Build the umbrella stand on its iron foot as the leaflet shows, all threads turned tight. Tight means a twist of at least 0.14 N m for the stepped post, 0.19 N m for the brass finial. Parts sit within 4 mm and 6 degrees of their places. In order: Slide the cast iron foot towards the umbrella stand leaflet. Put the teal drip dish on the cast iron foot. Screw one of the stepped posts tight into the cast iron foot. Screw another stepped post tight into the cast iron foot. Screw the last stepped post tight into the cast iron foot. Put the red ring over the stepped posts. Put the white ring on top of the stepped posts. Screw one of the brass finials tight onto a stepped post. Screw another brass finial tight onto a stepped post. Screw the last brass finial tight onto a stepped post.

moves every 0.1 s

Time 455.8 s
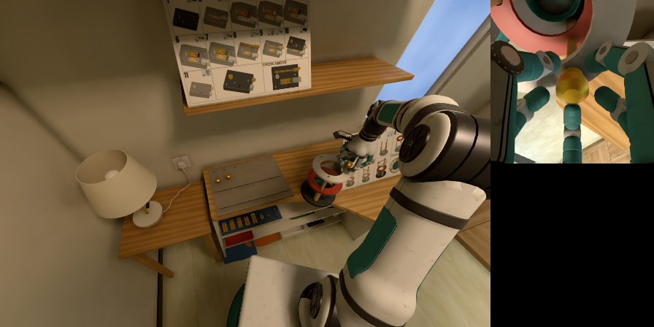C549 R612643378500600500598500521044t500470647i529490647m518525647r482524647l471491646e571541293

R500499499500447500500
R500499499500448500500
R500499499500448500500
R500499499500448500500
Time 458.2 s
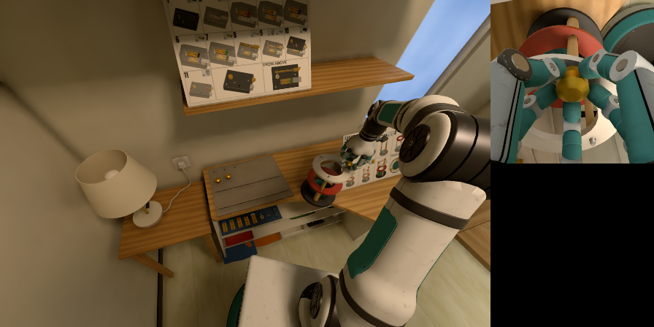C549 R612642378499600500435500424028t500477647i522493647m513518647r488517647l480494647e572541293

R501499499500535500500t500520489i472509483m483476482r518476482l524508484
R500499499500549500500t500523487i467511478m480472477r520472478l529509479
R500499499500553500500t500523486i467512477m479472476r520471476l530508478
R501498499500553500500t500527482i463514471m476469470r523468470l535509472
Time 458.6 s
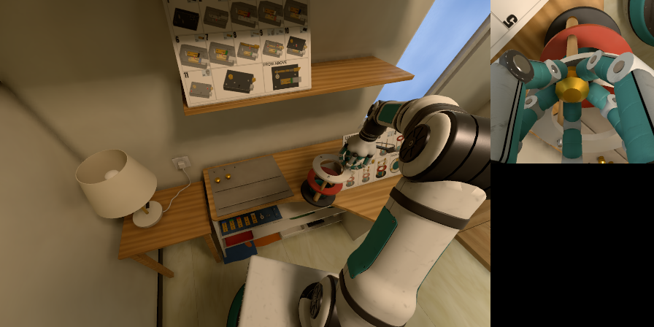C549 R612643378500600500401500485023t500479646i519493646m512515647r489515647l481495646e571541293

R501498499500552500500t500530480i461515467m475467466r524466466l538510468
R500498499500552500500
R500498498500553500500t500529480i461514467
R500498498500553500500r525466466
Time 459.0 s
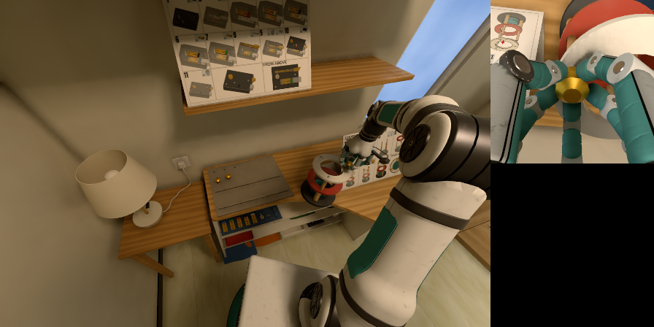C549 R612643378500600500420500560022t500480646i519493646m511515646r489515647l481495646e571541293

R500498499500553500500
R500498499500553500500
R500498498500552501500
R500498498500552501500
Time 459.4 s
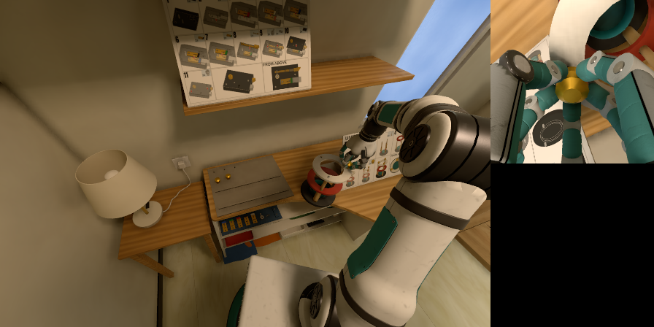C549 R613643378500600500486500599022t500480646i519493646m511515646r489515647l481495646e571541293

R500498498500553500500
R499498499500553500500i461515467l538509468
R499498499500553500500
R499498499500553501500
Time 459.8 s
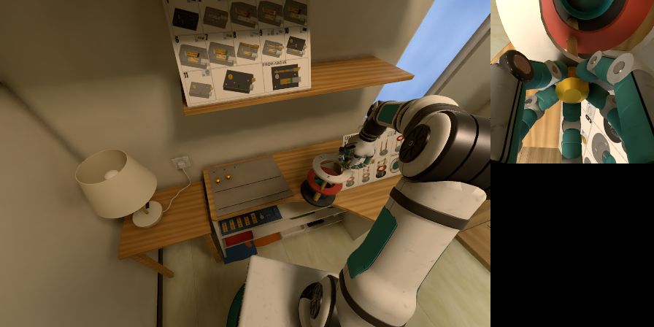C549 R612643378500600500562500579023t500480646i519494646m511515646r489515647l481495646e571541293

R499498499500552501500
R499498499500552500500
R499498499500553500500
R499498499500553501500
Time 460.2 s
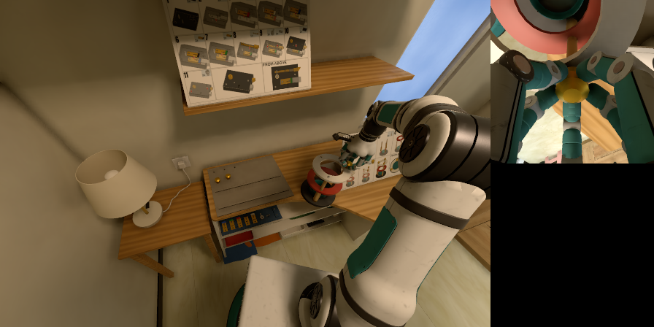C549 R613643378500600500599500511023t500480646i519494646m511515646r489515647l482495646e571541293

R499498499500553501500
R499498499500553500500
R499498499501553500500l539508467
R500497500501552500500
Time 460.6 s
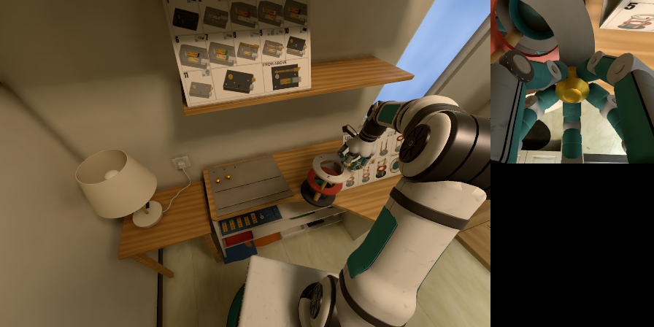C549 R612643378500600500578500437022t500480646i519494646m511515646r489515647l482494646e571541293

R500497500500552500500
R500497500500553500500
R500497500501553500500t500519490i474510483m484477483r516477483l526506483
R500497499501553500500t500503499i495502498m497496498r503496498l505501498
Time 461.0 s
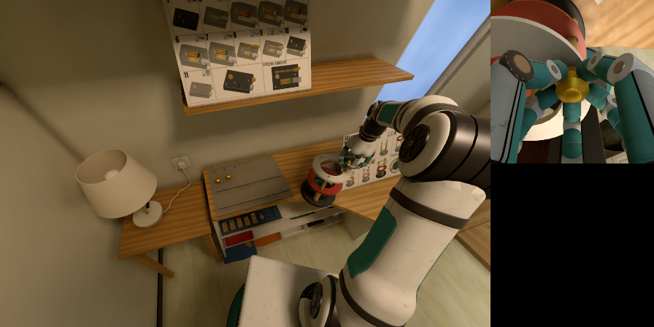C549 R612643378500600500509500400023t500479646i519493647m512516647r489515647l481494646e571541293

R500498499501546500500t500499500i501500500m500501500r499500500l500499500
R500499500500526500500l500500499
R500500499500502500500t500500499i500500499m500500499r500500499l500500499
R500500499500475500500t500500499i500500499m500500499r500500499l500500499
